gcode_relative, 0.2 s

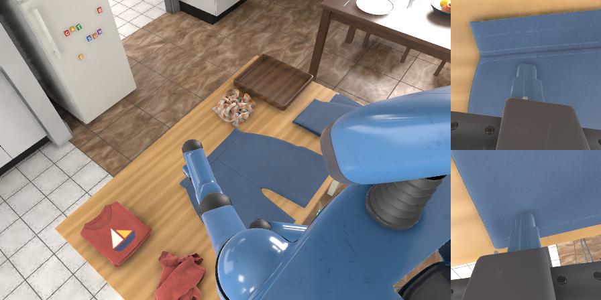R 257 50 27, 0 -1 -100, 23 -97 0, 0. L 653 70 28, 0 0 -100, 6 -100 0, 0. Base. Camera -35 335 1213, 52 -30 -80, -54 -84 -2

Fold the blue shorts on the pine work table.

T1 G91 G1 X0.0 Y0.0 Z0.0 A0.0 B0.0 C0.0 S1.4
T2 G91 G1 X-0.5 Y0.2 Z0.3 A0.0 B0.0 C0.0 S1.8
